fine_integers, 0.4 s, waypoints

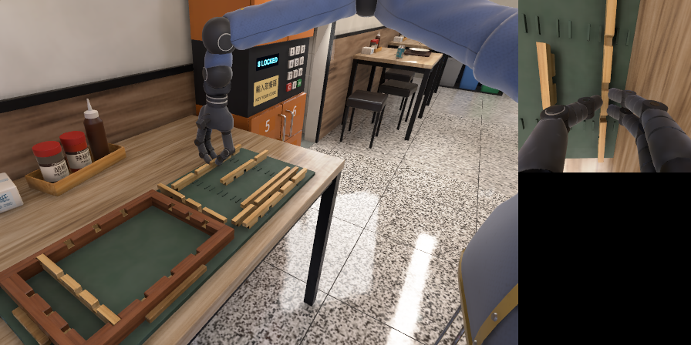R 809 -356 43, 8 -2 -100, 99 -11 8, 6, tips 0 -14 176, 15 14 178, -15 14 177. Base. Camera 344 367 489, 34 -79 -50, -91 -42 4
80946,-35594,4265,22955,20459,747,613,0,-1443,17605,1517,1420,17763,-1517,1419,17748,0,0,0

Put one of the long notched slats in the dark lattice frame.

80946,-35594,6265,22953,20631,747,0,0,1258,16127,1517,-765,16781,-1517,-577,16856,1,-11,-4
